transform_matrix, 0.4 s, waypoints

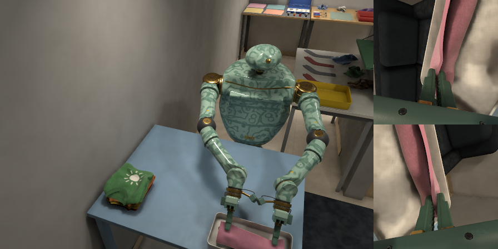R 777 -52 74, 75 -4 -66, 65 -9 75, 7. L 798 130 73, 74 -9 -66, -66 8 -75, 5. Base. Camera 1434 -48 1072, -78 -20 -60, -24 97 -2
right matrix: 0.092 0.653 0.752 0.777 0.995 -0.089 -0.044 -0.052 0.038 0.752 -0.658 0.074; gripper: 0.007
left matrix: -0.120 -0.658 0.743 0.798 -0.993 0.080 -0.090 0.130 0.000 -0.749 -0.663 0.073; gripper: 0.005
base: 0.000 0.000 0.000

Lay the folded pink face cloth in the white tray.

right matrix: 0.090 0.681 0.727 0.770 0.995 -0.089 -0.040 -0.053 0.038 0.727 -0.686 0.056
left matrix: -0.117 -0.686 0.718 0.791 -0.993 0.080 -0.086 0.132 0.002 -0.723 -0.691 0.055; gripper: 0.000
